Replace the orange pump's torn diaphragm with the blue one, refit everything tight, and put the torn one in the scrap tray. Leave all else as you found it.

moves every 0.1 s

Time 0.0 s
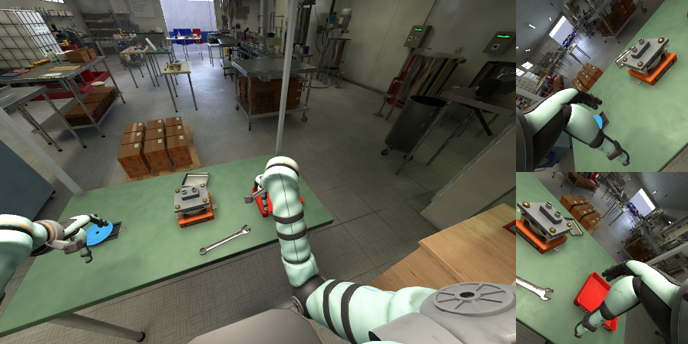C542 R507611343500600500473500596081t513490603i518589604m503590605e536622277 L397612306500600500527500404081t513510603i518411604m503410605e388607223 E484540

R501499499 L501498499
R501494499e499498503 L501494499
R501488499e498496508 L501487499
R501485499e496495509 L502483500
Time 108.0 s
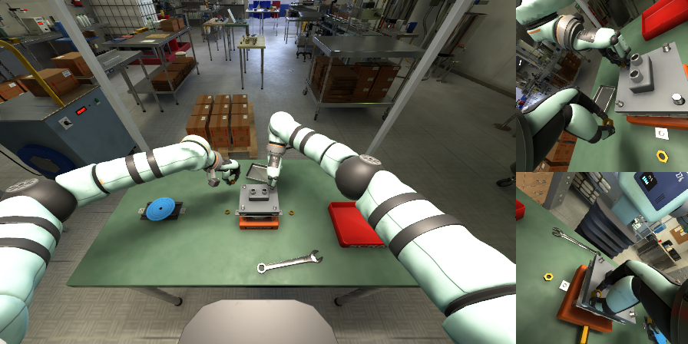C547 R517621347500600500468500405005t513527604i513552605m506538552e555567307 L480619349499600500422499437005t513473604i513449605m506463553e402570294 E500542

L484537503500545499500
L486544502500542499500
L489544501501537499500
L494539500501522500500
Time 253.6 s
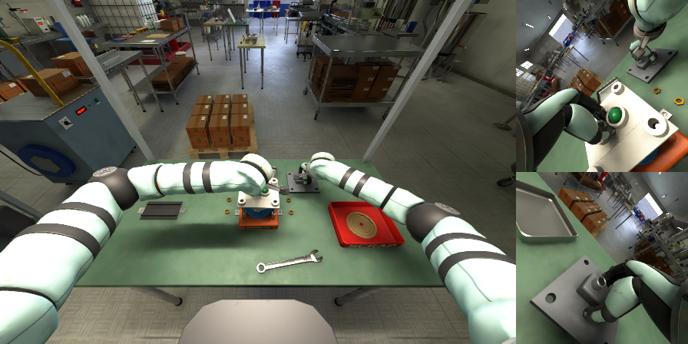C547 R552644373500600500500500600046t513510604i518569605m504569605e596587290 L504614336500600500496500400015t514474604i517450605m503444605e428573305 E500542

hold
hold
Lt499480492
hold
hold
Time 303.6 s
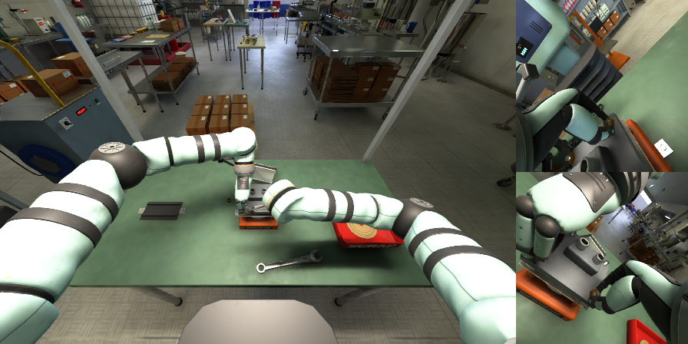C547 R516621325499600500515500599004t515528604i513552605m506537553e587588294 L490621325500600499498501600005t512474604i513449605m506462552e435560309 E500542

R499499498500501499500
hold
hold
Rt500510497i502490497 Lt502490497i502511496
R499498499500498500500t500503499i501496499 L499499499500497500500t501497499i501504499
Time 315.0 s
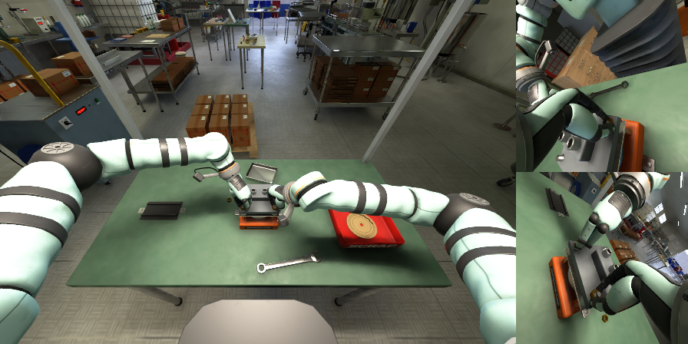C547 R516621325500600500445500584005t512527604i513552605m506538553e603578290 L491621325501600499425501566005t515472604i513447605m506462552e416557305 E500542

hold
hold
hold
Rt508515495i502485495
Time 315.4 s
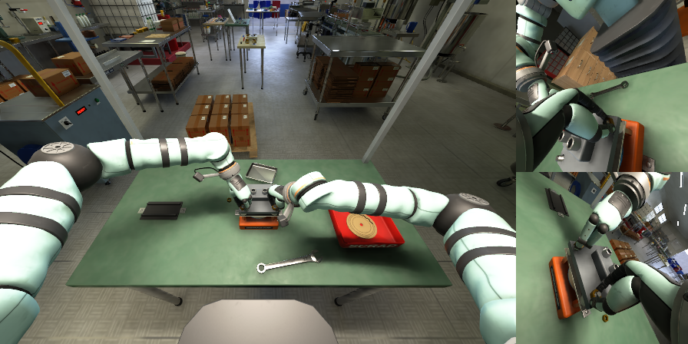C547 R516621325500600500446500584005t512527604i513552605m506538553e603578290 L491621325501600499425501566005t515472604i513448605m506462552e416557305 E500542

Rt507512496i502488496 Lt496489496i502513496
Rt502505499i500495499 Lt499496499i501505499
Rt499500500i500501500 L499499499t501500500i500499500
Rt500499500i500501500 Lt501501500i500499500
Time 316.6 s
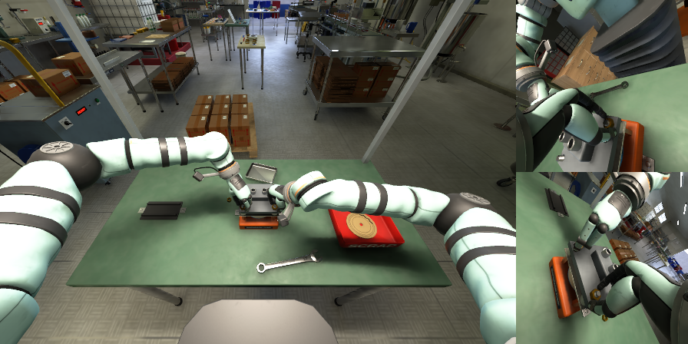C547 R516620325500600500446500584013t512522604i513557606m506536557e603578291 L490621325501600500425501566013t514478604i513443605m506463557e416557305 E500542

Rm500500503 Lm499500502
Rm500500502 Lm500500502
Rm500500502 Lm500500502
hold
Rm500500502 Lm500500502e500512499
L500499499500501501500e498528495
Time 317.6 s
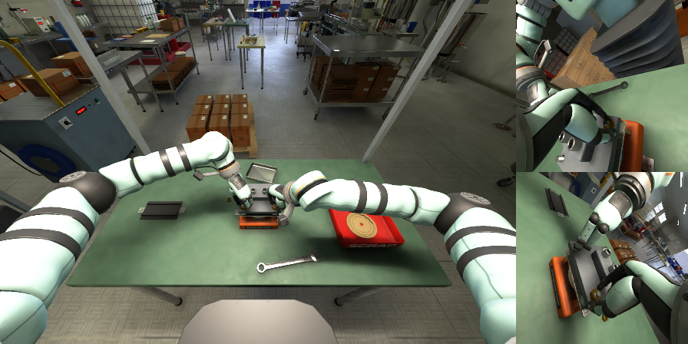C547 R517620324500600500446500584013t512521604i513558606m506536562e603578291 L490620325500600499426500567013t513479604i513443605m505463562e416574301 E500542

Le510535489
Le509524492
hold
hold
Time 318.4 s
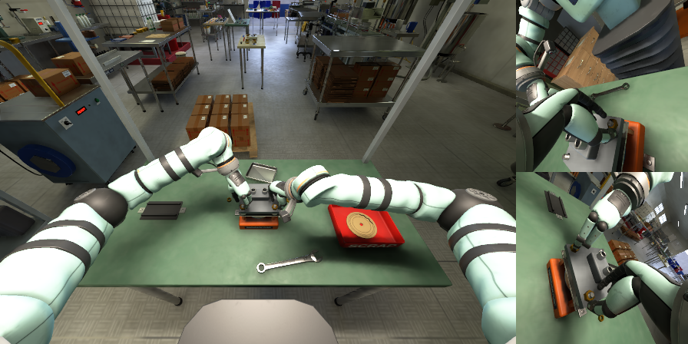C547 R517615326500600500444500583013t512521604i513558606m506537562e604574292 L489616326500600500424500565013t513479604i513443605m505463562e418581299 E500542

R524495526499468500500 L475494527500471500500
R528507531500464500500 L472507531500468500500
R527517531501466500500 L473518530500470500500
R524527527501470501500 L476528526501474500500
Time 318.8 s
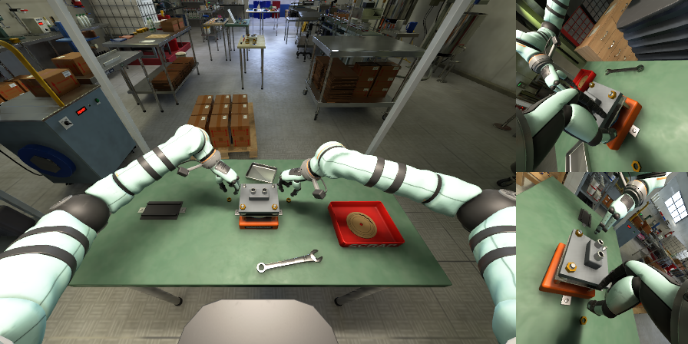C547 R529618339501600499411501546013t512521604i513558606m506537562e610571288 L478618339500600499403500526013t513479604i513443605m505463562e409583294 E500542

R520534521500475501500 L480535522501478500500
R517537517500478500500 L483537518501481500500
R514536515501480500500 L485537515501483500500
R508529508501488500500 L491531508501490500500
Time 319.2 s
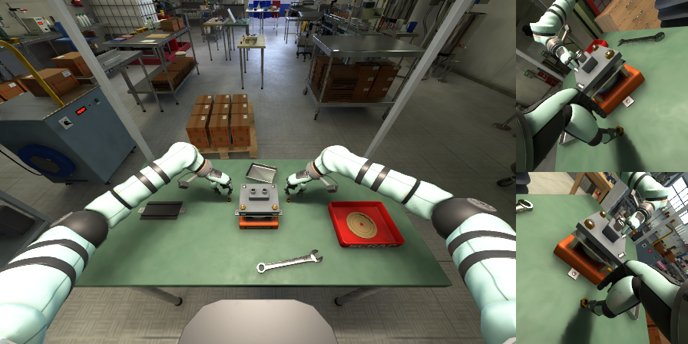C547 R537635347499600499401499513013t512521604i513558606m506537562e603581289 L470635348500600499400500495013t513479604i513443605m505463562e408591289 E500542

R503522502 L497522502
R501511499 L500511499
R500502498501500499500
hold
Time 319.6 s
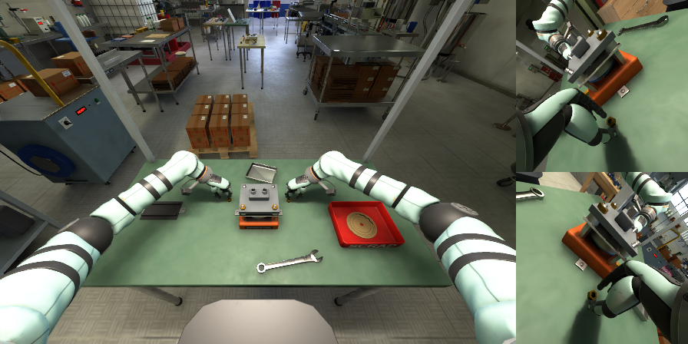C547 R537641348500600500400500510013t512521604i513558606m506537562e601584289 L470641349501600500400500493013t513479604i513443605m505463562e409594287 E500542

hold
R500498500
hold
R500498499
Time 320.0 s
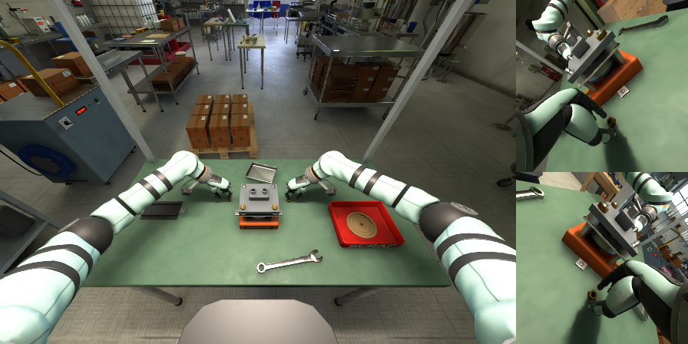C547 R538641348500600500400500510013t512521604i513558606m506537562e601584289 L470641349500600500400500493013t513479604i513443605m505463562e409594287 E500542

hold
R499499499500499500500 L502500499
R493506502500497500500 L507506501500501500500
R488512505500496500500 L512512504500503500500
R491514503500497500500 L509514503
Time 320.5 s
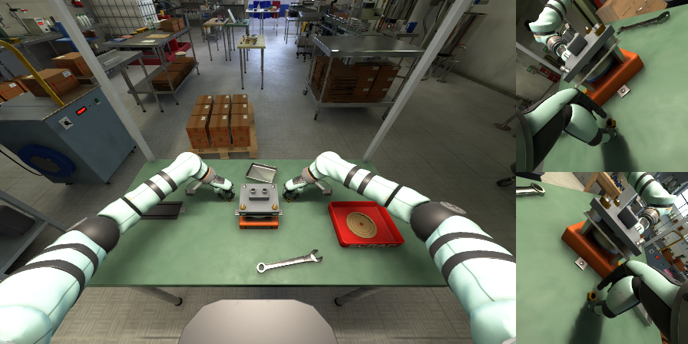C547 R535644350500600500400500506013t512521604i513558606m506537562e596586291 L473644350501600500400501495013t513479604i513443605m505463562e413595289 E500542

R497512500 L503512501
R500506499501499500500 L500506499
hold
L500500498
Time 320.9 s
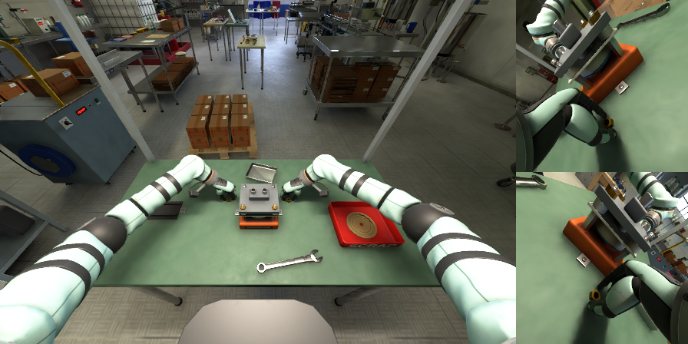C547 R534648350500600500400500504013t512521604i513558605m506537562e594588291 L473648351501600500400501495013t512479604i513443605m505463562e415596289 E500542

hold
Li500499500
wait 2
Rt500505500i500495500 Lt500495500i500504500
hold
Ri500494500 Li500505500
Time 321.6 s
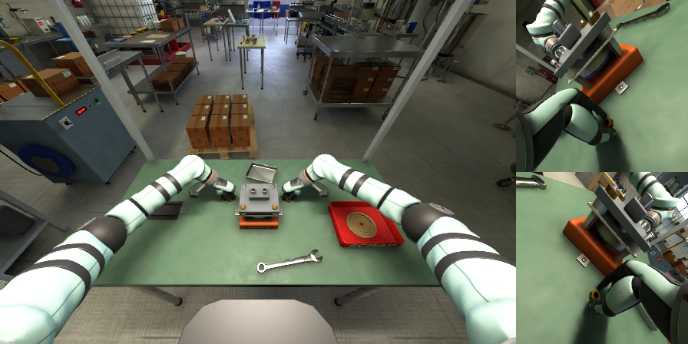C547 R534647350499600500400499504009t512524604i513556606m506537562e594588291 L473648351500600500400500495010t512477604i513445605m505463562e415596289 E500542

Rt500504500i500494500 Lt500495500i500505500
Rt501503499i501494498 Lt500498500i500502500
R501501499t501508498i502490497m500500497 Lt501494498i501506498m500500499
Rt501509497i502489496 Lt501490497i501510497m500500497
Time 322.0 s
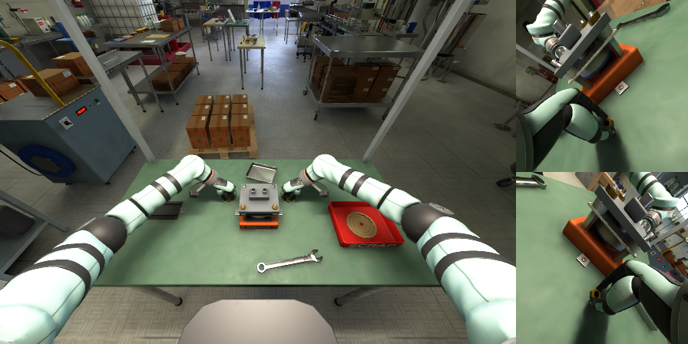C547 R534648350499600500400499504005t513527604i513552605m506537562e594588291 L473648351500600500400500495007t512475605i513448605m505463562e415596289 E500542

R501499499i501491497 L500500499
R501494498m500500497 L500495499i501508498m500500497
R501487498 L500487499m500500497
R501475499m500500497 L500475499
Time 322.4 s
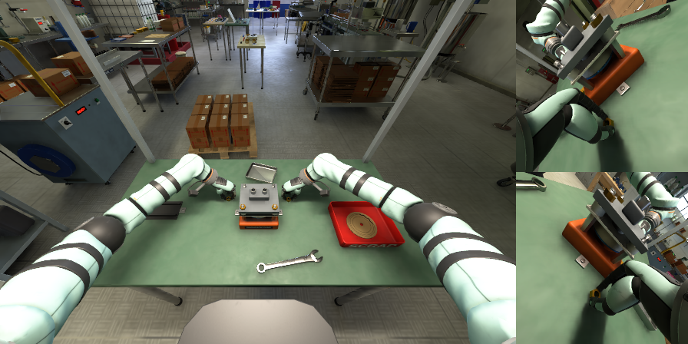C547 R534645350500600500400500504005t513527604i513552605m506537558e595586291 L473645351500600500400500495005t513474604i513449605m506463558e414595289 E500542

R499463499 L500466498500499500500m500500497
R496455498500495500500m500500497 L502459497500495500500
R493452497500486500500 L504456498500489500500
R486453496499474500500 L508461498500476500500m500500498
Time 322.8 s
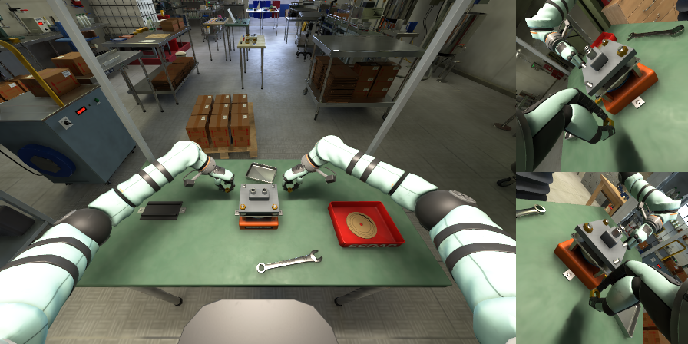C547 R533627350500600501400500494005t513527604i513552605m506537555e597578294 L474629350500600500401500487005t513474604i513449605m506463555e408588291 E500542

R479456496499463500500m500501498 L512466497500463500500e487491497
R476469495500456500500 L515470496499457500500e493493499
R476483494500454500500 L517474495499455499500m500499498e502493505
R477493494499455500500 L516483495500455499500e510497508
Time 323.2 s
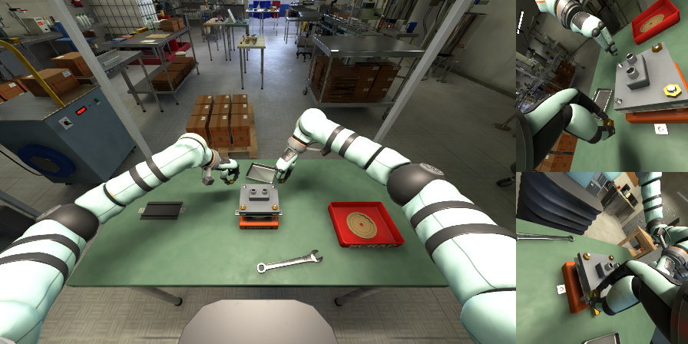C547 R523614348500600500423500437005t513527604i513552605m506538553e580569304 L481616349499600500427499432006t513474604i513449605m506463553e405584291 E500542

R479498495500457500500 L515491496500456500500e518501511
R486505496500465499500 L515496496500455500500e527504513
R494509497500476499500 L515498496500455500500
R499506497500487500500 L515500496500456500500
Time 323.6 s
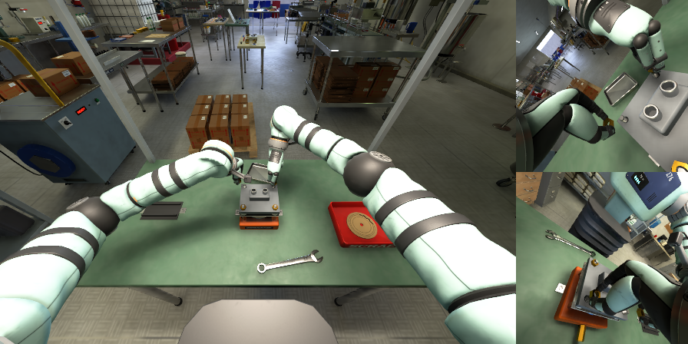C547 R517616347500600499465499406005t513527604i513552605m506538553e558565307 L487614348500600500487500401006t512474604i513449605m506462552e417586296 E500542

L514502497500459501500
L509505498500467501500
L504509498500477501500
L500506498500487500500
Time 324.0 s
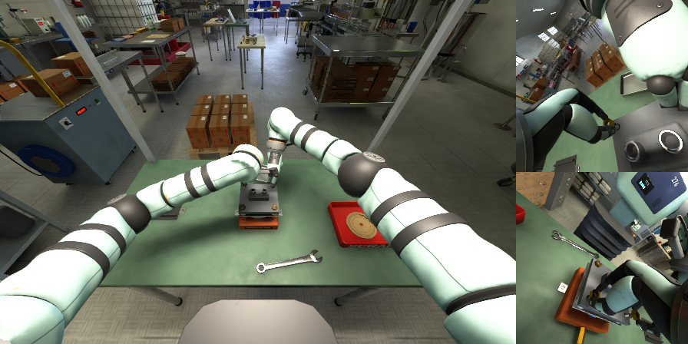C547 R516617347500600499468499405005t513527604i513552605m506538553e555566307 L491617347500600500536500407006t513474604i513449605m506462552e430588299 E500542

L499501498
hold
R500498498501500500500
hold
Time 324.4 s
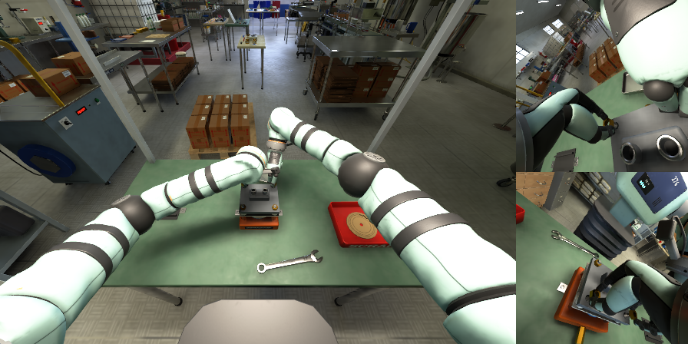C547 R517617347500600500468500405005t513527604i513552605m506538553e556566307 L491617347500600500540500408006t513474604i513449605m506462552e432589299 E500542

hold
hold
hold
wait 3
R500498497
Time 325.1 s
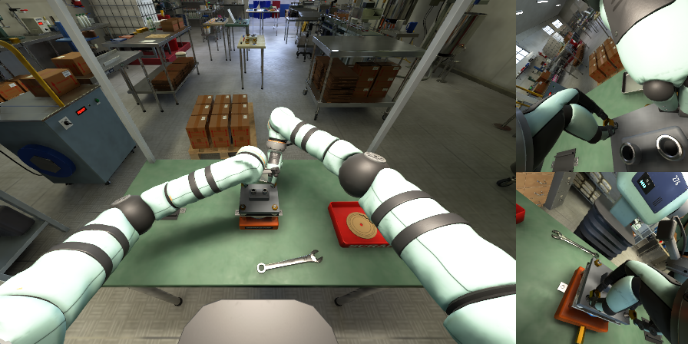C547 R517617347500600500468500405005t513527604i513552605m506538553e556566307 L491617347500600500540500408006t513474604i513449605m506462552e431589299 E500542

hold
hold
R501501499 L500501500
R502503500 L501503500
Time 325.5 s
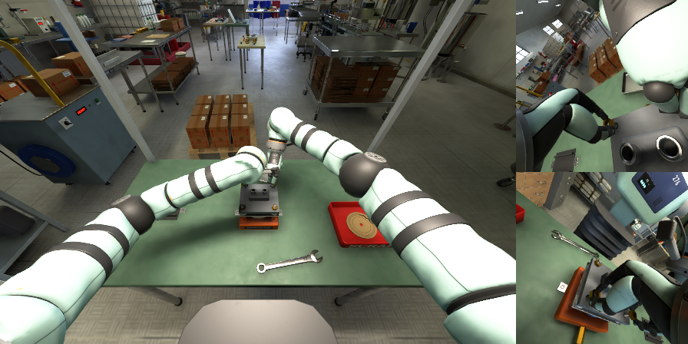C547 R516617347500600500468500405005t513527604i513552605m506538553e556566307 L491618347500600500540500408006t513474604i513449605m506462552e431589299 E500542

R502505499 L501505500
R501505498500502500500 L500505499500502500500
R501503498500513500500 L500502499500512500500
R501500498500525500500 L500499499500523500500
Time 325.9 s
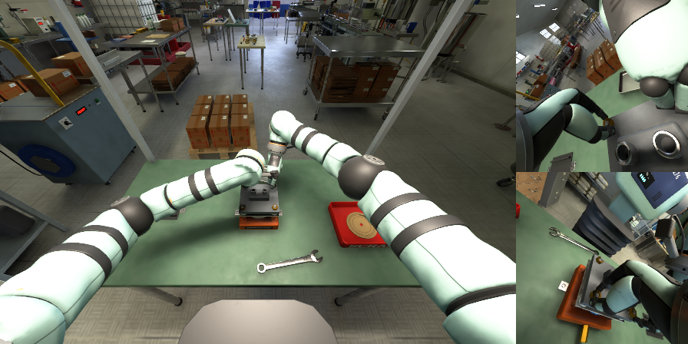C547 R517620347500600500460500408005t512527604i513552605m506538553e558568307 L491620348500600500532500405006t513474604i513449605m506462552e430589298 E500542

R501498497500537500500 L501499499500536500500
R501498497500547500500 L501499499500546500500
R501499497501552500500 L501499499500550500500
R501499496501554501500t504510497i501493498e554509483 L500499499500551499500
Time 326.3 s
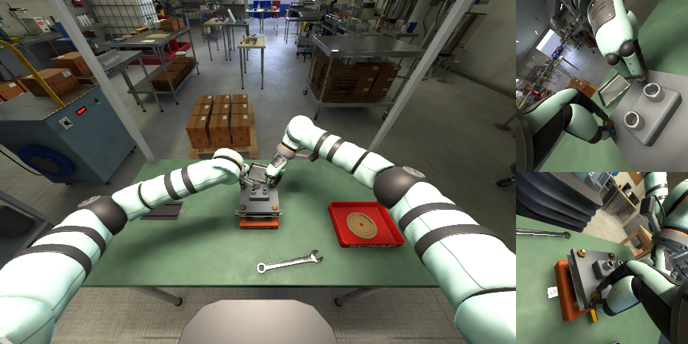C547 R517620347501600500412501452006t511527604i513552605m506538553e580573303 L491620347499600500469499405006t513474604i513449605m506462552e416585296 E500542

R501498496501554501500 L500498498500551499500
R501499497500553501500 L501499498500550499500
R500498498500551501500 L501499498500550499500
R500498498501548501500 L501498497500550499500
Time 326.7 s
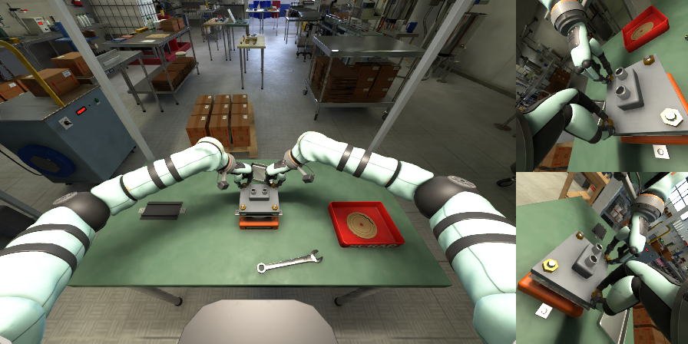C547 R517620346502600500405502530005t512528603i513553605m506538553e597572297 L491620347499600500412499453006t513474604i513449605m506462552e411581296 E500542

R501498498501546501500t503508498i501490497 L500498497500551499500
R501498498501546501500 L500498497500551499500
R501498498501547501500 L500499497500551499500
R501498498501549501500 L500499498500552500500
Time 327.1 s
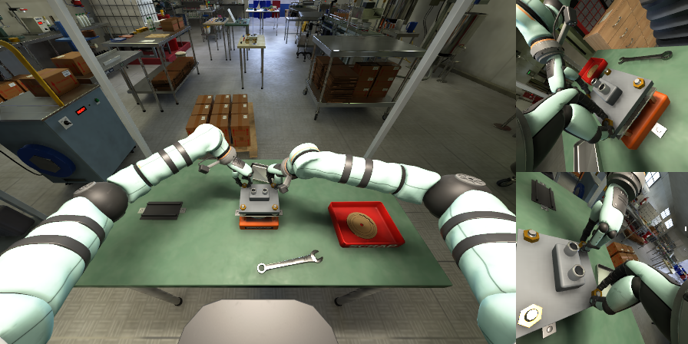C547 R517620346500600499447501585004t513529603i513555605m506538553e598571296 L491620346500600500404500529006t512473604i513448605m506462552e422578301 E500542

R500498497501552500500 L500498498500552500500
R500498497501552500500t500505498 L499498498500551500500
R500498497501548499500 L499499498501546501500
R500498497501542499500 L500499497501539501500
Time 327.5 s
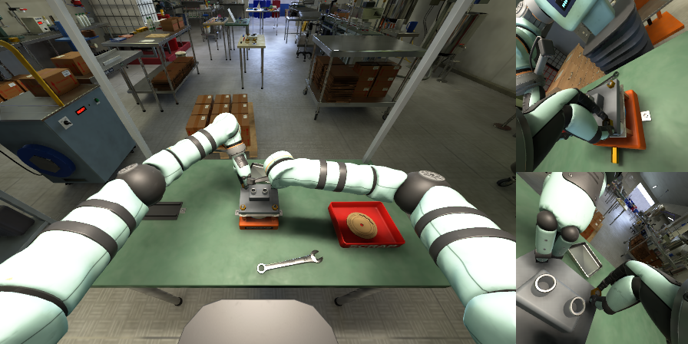C547 R517620346499600499520501598004t514530603i512555605m506538553e584573301 L491620346501600499451501587006t512473604i513448605m506462552e444571307 E500542

R499498497501525499500 L500498497501524501500
R499498497501508499500
hold
L499499497500500501500
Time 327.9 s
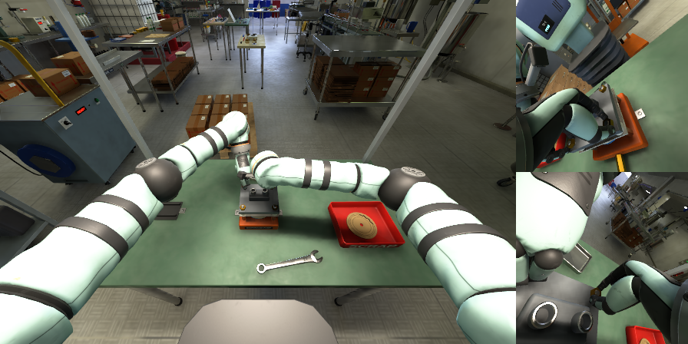C547 R516620346500600500541500591004t514530603i512555605m506538553e579573303 L491620347501600500470500595006t513474604i513449605m506462552e451569307 E500542

hold
Rt499505499i502488497
Rt499504499i502491498 Lt500493498i501506498
R500498498t500501500i501497500 L500498498t500498499i500502499
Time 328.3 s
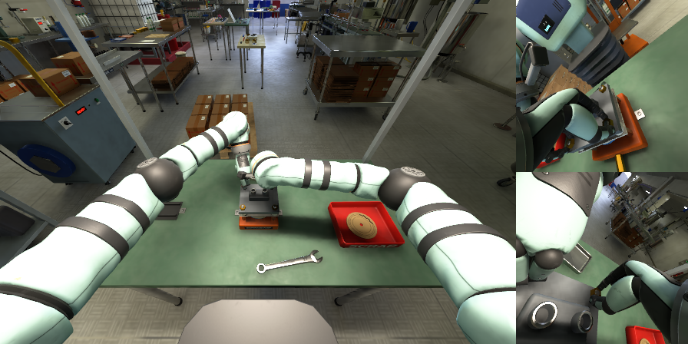C547 R516620346500600500541500591004t514530603i513555606m506538553e579573303 L491620347500600500470501596006t513474604i513449605m506462552e452569307 E500542

R501498499500498500500t500499500i499500500 L500498499500498500500t500501500i500499500
R501498499500488500500t500499500i499501500 L500498498500488500500t500502500i500499500
R501498500499476500500t500498500i500502500 L500497498500476500500t500502500i500499500
R500498500499463500500 L499498498500464500500t500502500i500498500
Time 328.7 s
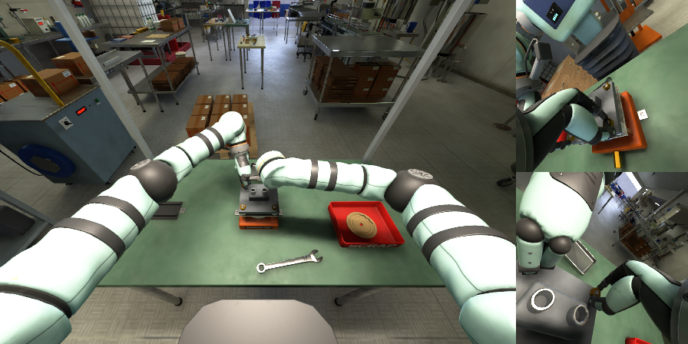C547 R517620346500600500523500597007t514528604i512557606m506538553e583573302 L491620347500600500453500588009t513476604i513447605m506462552e446570307 E500542

R499497500500453500500 L499498498500454500500t500503500i500497500
R499497499500449500500i500500499 L500498498500450500500t500502500i500498500
R500498499500449501500 L500498498500449500500i500498500m500500501
R500499499500451501500 L500498499500448499500m500501504
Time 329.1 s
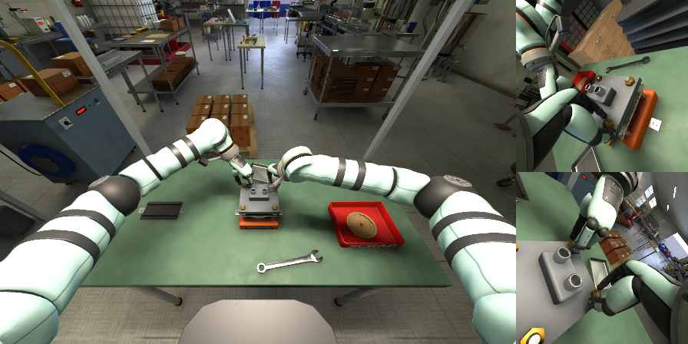C547 R516620346501600500451501587008t515527604i513557605m506538553e596572297 L491620347499600500406499534013t513478604i513444605m506462552e424578302 E500542

R500499499499453501500 L500498499501448499500m500501505
R499498499499454501500t499498500m500499504 L500499500501448500500m500500505
R499498498500454501500t499497500m500498506 L500499500500450499500m500499504
R500498498500452500500t499496501m499499506 L499498500500452499500
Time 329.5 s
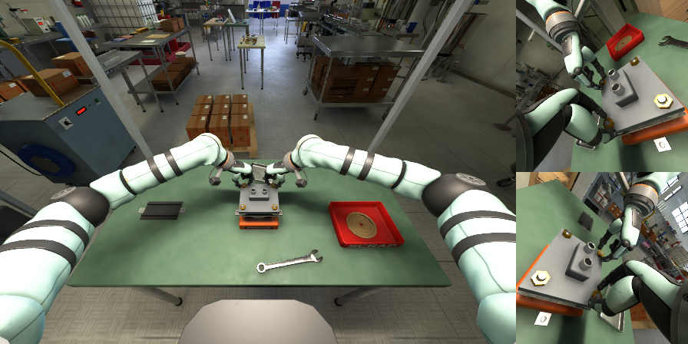C547 R516620346500600500406500534009t514525604i513557605m506537556e597570297 L491620347499600500410499457013t513478604i513443605m506462558e410578297 E500542

R501499498499449500500t499497501m499500505 L499499500500452500500e500505498
R500499499499447500500m500500502 L500499500500451500500m499500502
R500499499500447501500m500500502 L500499499501450500500
R500499499500447500500m500500502 L499499499501449500500
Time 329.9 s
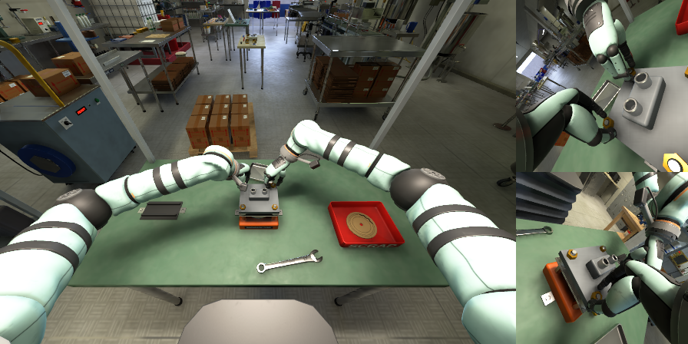C547 R517620346499600500410499457012t513522605i513557605m505536560e582572303 L491620347500600499463499407013t513478604i513443605m505462560e413581297 E500542

R500499499500448499500 L500499499501449500500m500501501
R500499499500452499500 L500500498500452501500
R501500497500458499500 L500500497500459502500
R501499497501475499500 L500498497500476502500m500500501
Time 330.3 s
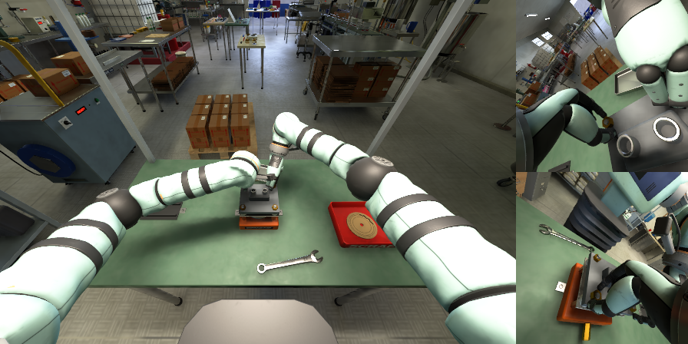C547 R517620346498600499461498408012t513522605i513557605m505536562e559568307 L491621347501600500533500406013t513478604i513443605m505463561e427585300 E500542

R501498497501491498500 L500498498500492501500m500500501
hold
hold
hold
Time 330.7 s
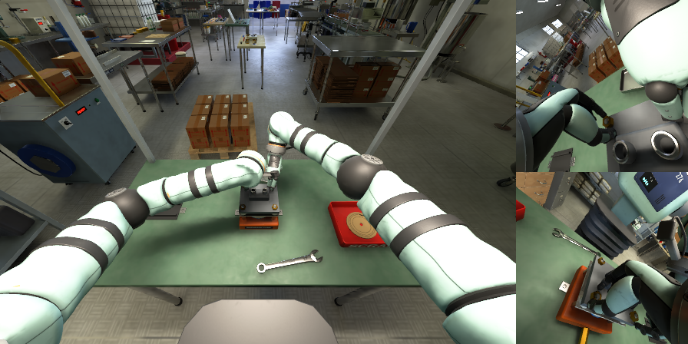C547 R517620346500600499468500405012t513522605i513557605m505536562e556567307 L491620347500600500540500408013t513478604i513443605m505463562e429585300 E500542

hold
R500498498
hold
Rt500503500i500498500 Lt500498500i500503500
Rt500505500i500496500 Lt500496500i500505500
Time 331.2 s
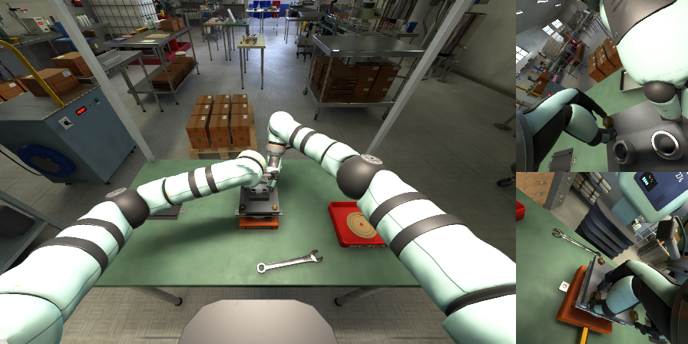C547 R517620346500600500468500405012t513522605i513557605m505536562e555567307 L491620347500600500539500408012t513478604i513444605m505463562e429585300 E500542

Rt499505500 Li500505500
Rt499500499i500496500 Lt500496500i500505500
Rt500499499i500496500 Lt500497500i500501499
Rt500506498i500498499 Lt500501500i500503499
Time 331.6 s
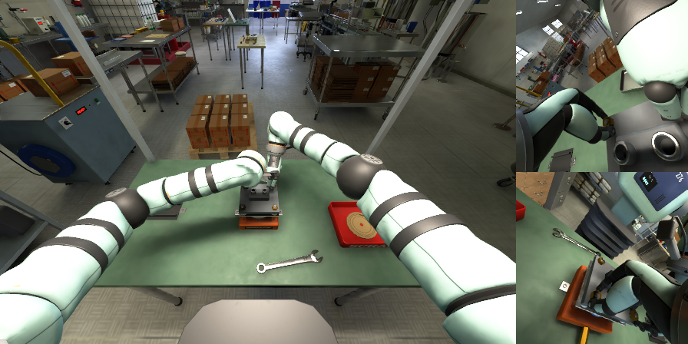C547 R517620346500600500468500405008t513523604i513552605m505536562e555567307 L491620347500600500539500408007t513474604i513447606m505463562e429585300 E500542

R501498498500502500500t501512498i501494498m500500498 L501498499500502500500t500495499i501509498m500500499
R501498498500512500500t501517496i502489496m500500497 L501498499500511500500t501489497i502514496m500500497
R500498497501525500500t501517495i502488496 L500498499500523500500t501486495i503517494
R500498497501538500500i502488496m500500497 L501498498500537500500m500500497
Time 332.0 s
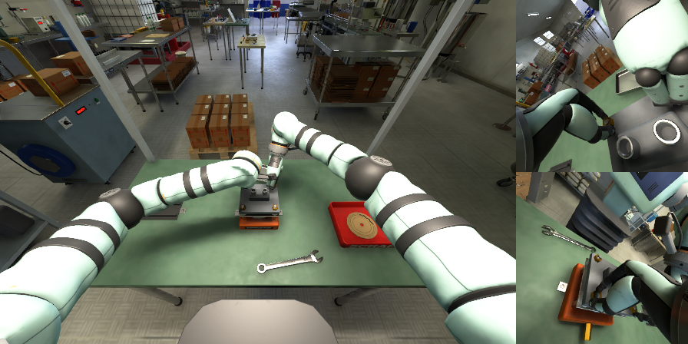C547 R517620346501600500451500413005t512526604i513550604m505536560e563568306 L491620347500600500522500403005t513474604i513449605m505463560e425584299 E500542

R500498497500548501500t503516495 L501498498500546500500t501485495i503516494m500500497
R499498497500552501500m500500497e554509487 L500498499500550499500
R499498497501553501500 L500498499500552499500m500500497
R499498497501553501500 L501498498500550499500
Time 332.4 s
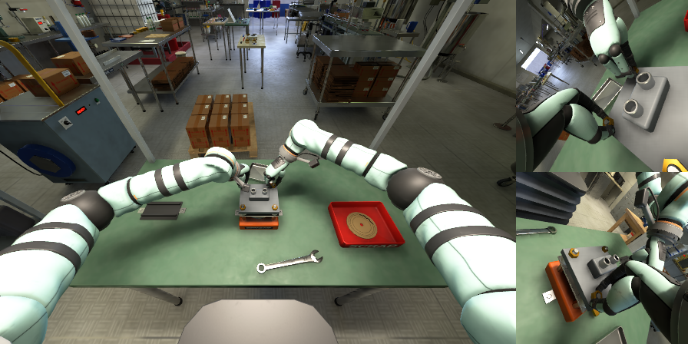C547 R516620346501600500404501472005t511526604i514550605m505537557e586572301 L491620347499600500450500413005t513473604i514449605m505463557e411581296 E500542

R500498497501553501500t505517495m500500498 L501498498500548499500
R500498498501551501500 L501498498500549499500m500500498
R500498499500548501500 L501498497500549500500
R500498499500546501500t505515495i502487495m500501498 L500498497500550500500
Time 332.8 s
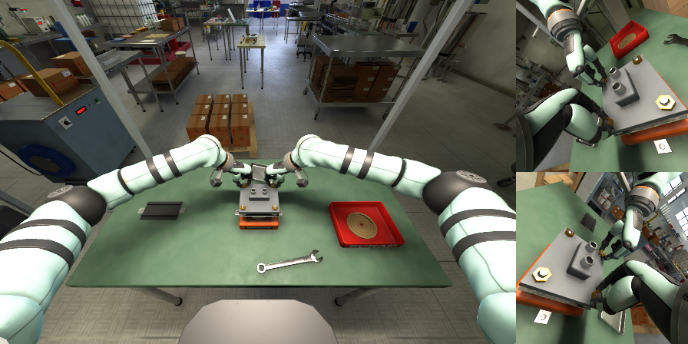C547 R516620346501600500412501547004t511528604i513552605m505537555e598568297 L491621347500600500405500470005t512473604i514449605m505463555e411577297 E500542

R501498500501545501500 L500498497500552499500t503485495m500499498
R501498499501547500500 L500498497500552499500
R501498498501549500500 L500498498500552500500
R500498498502551500500 L499498498500552500500
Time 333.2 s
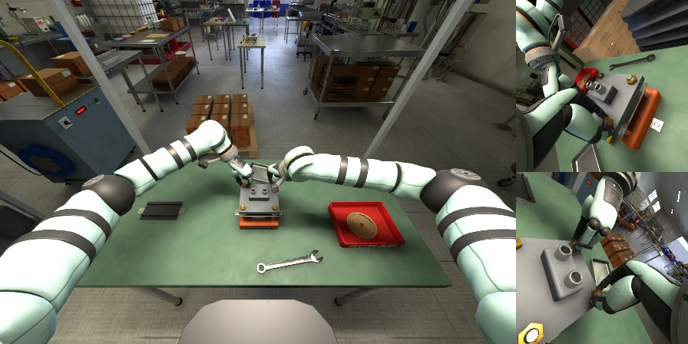C547 R517620346500600499464501593004t513529604i513553605m505538553e595569298 L491621347501600499412501547005t512473604i514449606m505462553e427575303 E500542

R500498498501552499500 L499498497501551500500
R500498498501549499500t502512495i502486495 L499498498501547501500
R500498498501542499500 L499498498501540501500
R500498498501525499500 L498498497501524501500
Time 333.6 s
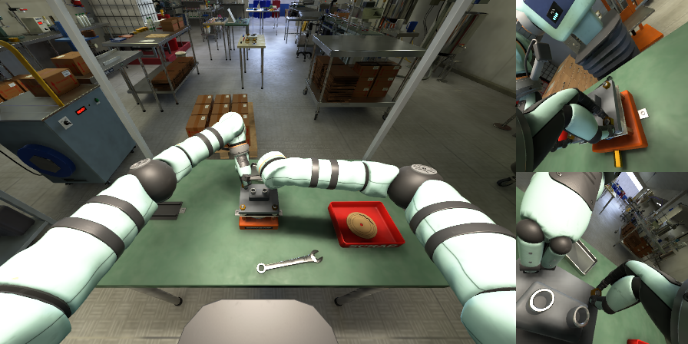C547 R517621346499600500535501594004t515529604i513553605m505538553e581570303 L491621347501600499464501593005t513473604i514449606m505462553e450569307 E500542

hold
Rt500512496i502485494
R500497498
hold
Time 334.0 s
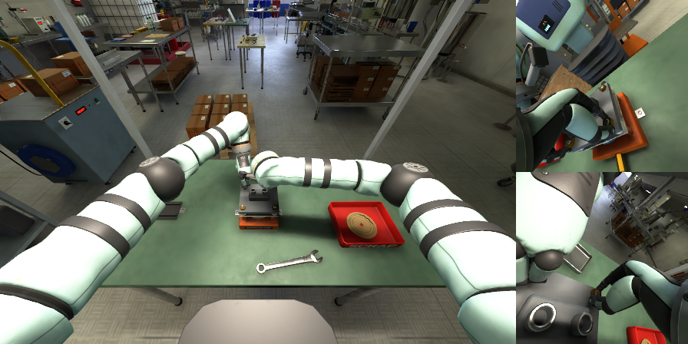C547 R517621346500600500542500591004t515528604i513553605m505538553e579570304 L491621347501600499471501596005t513473604i514449606m505462553e453568307 E500542

Rt499513496i502486495
hold
hold
R500498498500500500500
